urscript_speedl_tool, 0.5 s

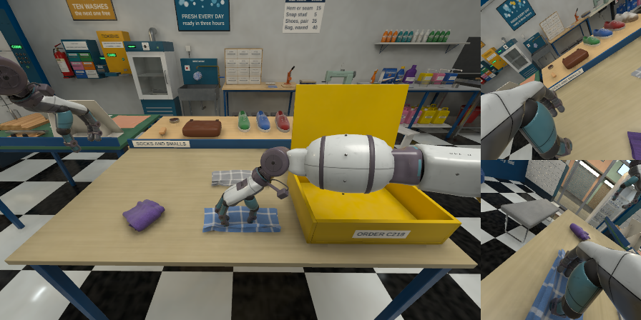R -7 499 425, 0 100 0, -100 0 -1, 60, tips 21 18 153, 34 98 154, 9 98 154. L -521 265 553, 0 100 0, 0 0 -100, 60, tips 21 -18 153, 34 -98 154, 9 -99 154. Base. Head 0 32. Camera 519, 0 52 85, 100 0 0

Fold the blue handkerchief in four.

speedl(in_tool([0.001, 0.000, 0.009, 0.00, 0.00, 0.00]), a=5) # right
rq_move(172) # right
set_thumb([0.000, 0.014, 0.000]) # right
set_index([0.000, -0.011, -0.001]) # right
set_middle([0.000, -0.008, 0.000]) # right
speedl(in_tool([0.000, 0.000, 0.000, 0.00, 0.00, 0.00]), a=5) # left
rq_move(125) # left
set_thumb([0.000, 0.000, 0.000]) # left
set_index([0.000, 0.000, 0.000]) # left
set_middle([0.000, 0.000, 0.000]) # left
set_base([0.000, 0.000, 0.000])
set_head([0.00, 0.00])
